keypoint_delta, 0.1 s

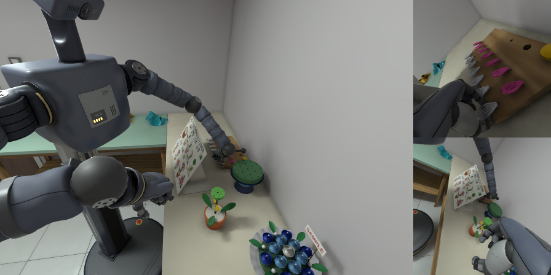R -119 398 297, 0 100 1, 38 0 92, 17, tips 15 24 124, 16 69 125, 6 43 74, -10 40 66, -21 39 60. L 120 764 911, -10 100 3, 21 5 -98, 14, tips 15 -27 125, 15 -69 126, 6 -43 74, -10 -40 66, -22 -40 59. Base. Camera 802, 2 53 85, 100 -5 0

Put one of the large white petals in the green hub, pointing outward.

R500500500498500496502500504t500500500i500500500m500501499r500500500l500500500 L500500500499500504501500496t500499499i500502500m500500498r500500498l501500498 B500500500
